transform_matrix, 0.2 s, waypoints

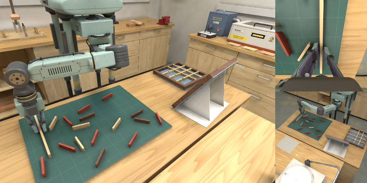R 523 -442 33, 0 0 -100, -1 -100 0, 15. Base. Camera 1146 -441 548, -65 53 -55, 61 79 4
matrix: 1.000 -0.006 0.000 0.523 -0.006 -1.000 0.002 -0.442 0.000 -0.002 -1.000 0.033; gripper: 0.015
base: 0.000 0.000 0.000

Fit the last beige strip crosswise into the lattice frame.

matrix: 1.000 -0.006 0.000 0.523 -0.006 -1.000 0.001 -0.442 0.000 -0.001 -1.000 0.033; gripper: 0.000
